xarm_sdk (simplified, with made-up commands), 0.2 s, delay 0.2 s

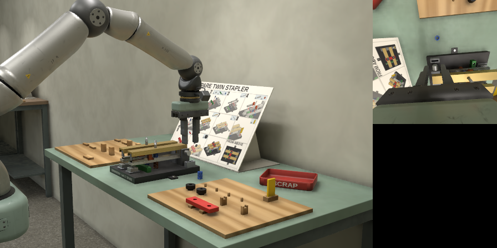R 664 36 109, 0 0 -100, -100 0 0, 30. Base. Camera -118 -1070 373, 56 81 -16, 82 -57 0
arm.set_servo_cartesian([664.0, 36.1, 109.2, 179.9, -0.2, -89.9])
arm.set_gripper_position(231)
base.move(0.0, 0.0, 0.0)

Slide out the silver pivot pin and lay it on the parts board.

arm.set_servo_cartesian([663.7, 47.5, 94.3, 179.9, -0.1, -89.9])
